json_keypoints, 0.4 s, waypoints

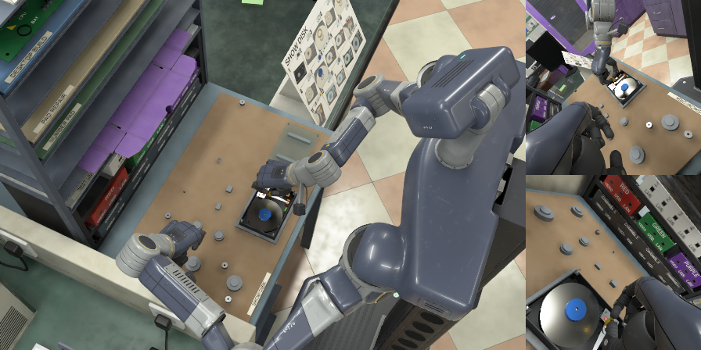R 390 -29 937, 7 -9 -99, 98 17 5, 0, tips 18 35 107, 19 54 108, 6 45 66, -10 42 58, -22 41 53. L 470 249 1041, 0 0 -100, 18 98 0, 10, tips 17 -29 106, 18 -65 107, 6 -43 74, -10 -40 66, -21 -39 60. Base. Camera 129 654 2359, 18 -45 -88, -91 -42 3
{"right": {"points": [381.1, -19.1, 1055.8, 379.7, -31.1, 936.0, 399.4, -27.6, 937.1], "thumb": [17.7, 35.2, 106.6], "index": [19.1, 54.5, 108.4], "middle": [6.3, 44.6, 65.7], "ring": [-10.0, 42.0, 58.3], "little": [-21.7, 41.2, 52.6]}, "left": {"points": [470.5, 248.5, 1160.9, 472.7, 263.1, 1040.9, 467.4, 233.9, 1040.9], "thumb": [17.4, -29.3, 106.2], "index": [17.6, -64.5, 107.4], "middle": [6.5, -43.2, 74.2], "ring": [-9.7, -40.4, 66.0], "little": [-21.4, -38.9, 59.6]}, "base": [0.0, 0.0, 0.000]}

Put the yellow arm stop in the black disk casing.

{"right": {"points": [382.4, -54.9, 1035.0, 381.9, -68.7, 915.4, 401.6, -65.6, 916.6], "thumb": [17.7, 38.2, 104.6], "index": [19.0, 51.5, 107.4], "middle": [6.3, 44.3, 67.4], "ring": [-10.0, 41.0, 60.5], "little": [-20.7, 40.7, 53.2]}, "left": {"points": [470.3, 248.1, 1160.7, 472.6, 262.8, 1040.7, 467.2, 233.6, 1040.7], "thumb": [17.4, -29.2, 106.1], "index": [17.5, -64.4, 107.3], "middle": [6.4, -43.3, 74.4], "ring": [-9.8, -40.4, 66.2], "little": [-20.9, -39.0, 58.9]}, "base": [-0.1, 0.1, 0.000]}
